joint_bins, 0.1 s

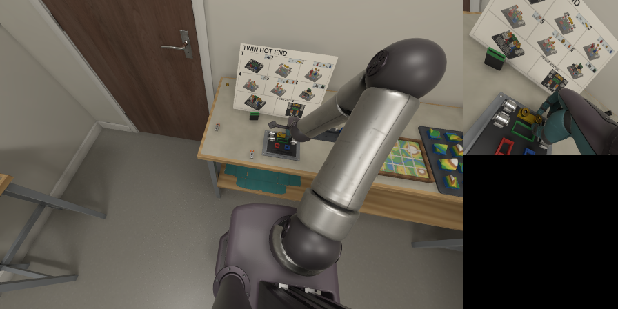R joints 18 48 16 116 21 -26 -27, 541 -24 41, 5 -1 -100, 99 -11 5, 10, tips 16 30 124, 16 64 126, 6 44 74, -10 40 65, -21 40 59. Torso joints 774. Base. Camera 6 162 791, 46 7 -88, 14 -99 0

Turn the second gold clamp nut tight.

128 128 128 128 128 128 128 22 124 130 128 132 126 128 128 128 128 128 128 128 128 128 128 128 128 128 128
